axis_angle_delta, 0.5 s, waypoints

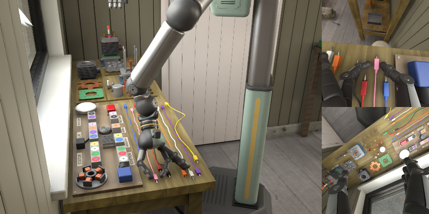R 546 40 454, 0 0 -100, 0 100 0, 126, tips 0 -75 145, 23 74 147, 0 74 147, -23 74 147. L 208 709 17, -29 59 -76, 89 46 2, 20, tips 0 19 145, 23 -103 129, 0 -18 146, -23 -103 128. Base. Camera -32 1587 686, 22 -88 -43, -97 -24 -1

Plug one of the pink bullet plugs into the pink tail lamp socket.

right position: 0.0 0.0 0.0; rotation: 0.79 -0.59 -0.18 0.1
left position: 0.0 -0.1 -0.5; rotation: 0.61 -0.78 0.11 0.2; gripper: 0.0; thumb: 0.0 -0.5 0.0; index: 0.0 0.0 0.1; middle: 0.0 0.5 0.0; ring: 0.0 0.0 0.1
base: 0.0 0.0 0.0
